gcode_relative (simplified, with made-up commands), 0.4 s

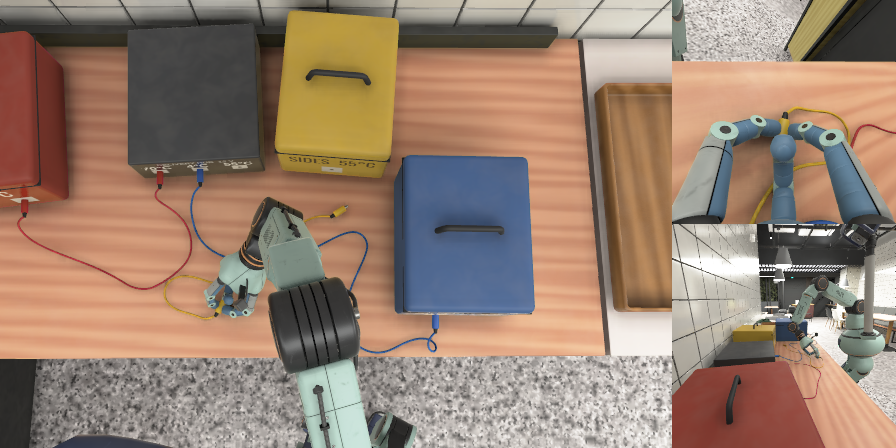R 204 401 14, -72 22 -66, 27 96 3, 13, tips 0 -12 139, 3 10 144, 18 -11 96. Base. Camera 249 185 1192, 17 6 -98, 41 -91 2

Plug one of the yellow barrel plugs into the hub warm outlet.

G91 G1 X-0.1 Y-0.1 Z-4.2 A0.0 B0.0 C0.0 S0.0
